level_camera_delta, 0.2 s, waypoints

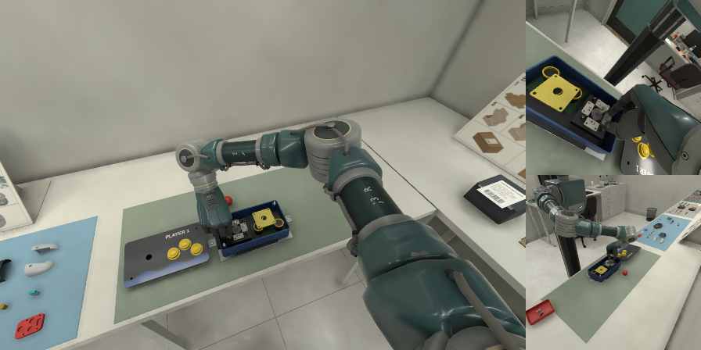R -101 555 328, 4 100 2, 38 0 -93, 2, tips 15 35 125, 16 60 126, 7 44 68, -10 41 61, -21 40 55. Base. Head -20 46. Camera 607, 0 72 69, 100 0 0

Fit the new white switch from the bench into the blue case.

R500502500500500500498t501505499i501495498m500500500r500500500l501499501 B500500500
